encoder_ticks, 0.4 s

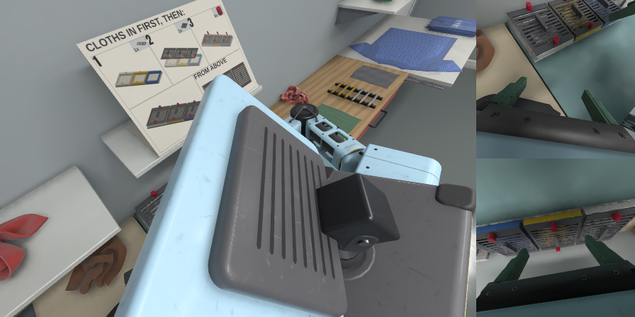R joints 105 38 -88 132 44 -95 -87, 474 -132 153, 62 -3 -78, 4 100 0, 110. L joints 93 77 -76 136 77 -48 8, 425 213 154, 40 -53 -75, -79 -61 1, 108. Torso joints 434. Base. Camera 130 160 821, 44 -48 -76, -80 -59 -9
3241,2484,1052,3548,2552,962,1054,110,3108,2920,1184,3592,2930,1501,2144,108,434,0,0,2048

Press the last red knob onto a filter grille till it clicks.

3246,2475,1048,3576,2530,928,1082,110,3109,2920,1184,3592,2929,1500,2145,108,434,0,0,2048
